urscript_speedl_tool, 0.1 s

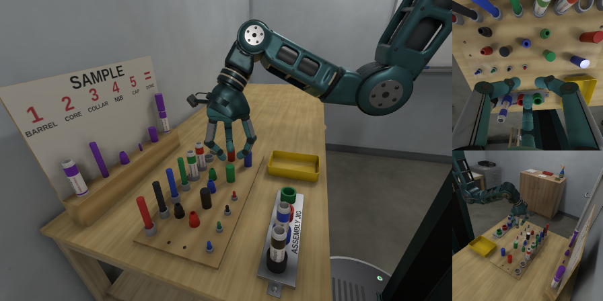R -5 263 450, 1 100 0, 83 -1 56, 30, tips 0 -23 152, 20 12 152, -20 12 152. Base. Camera 406, -3 50 87, 100 6 0

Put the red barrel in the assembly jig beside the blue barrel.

speedl(in_tool([0.223, -0.002, 0.029, 0.00, 0.00, 0.00]), a=5)
rq_move(202)
set_thumb([0.000, 0.000, 0.000])
set_index([0.000, 0.000, 0.000])
set_middle([0.000, 0.000, 0.000])
set_base([0.000, 0.000, 0.00])
